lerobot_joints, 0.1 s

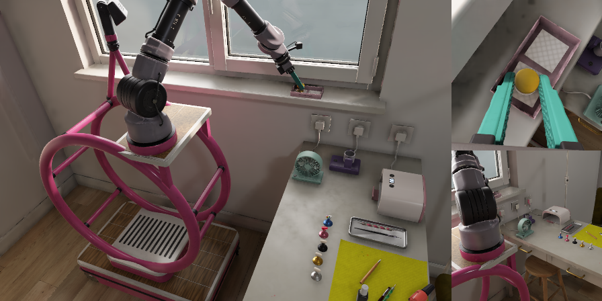R joints -69 37 -18 107 -28 12 -131, 649 420 1031, 47 24 -85, 47 -88 1, 29. Camera 909 -921 1694, -35 73 -59, 92 38 -8
{"j1.pos": -68.8, "j2.pos": 36.9, "j3.pos": -17.9, "j4.pos": 106.9, "j5.pos": -27.6, "j6.pos": 12.0, "j7.pos": -131.1, "grip.pos": 37}

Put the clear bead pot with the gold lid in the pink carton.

{"j1.pos": -68.8, "j2.pos": 36.9, "j3.pos": -17.9, "j4.pos": 106.9, "j5.pos": -27.6, "j6.pos": 12.0, "j7.pos": -131.1, "grip.pos": 55}
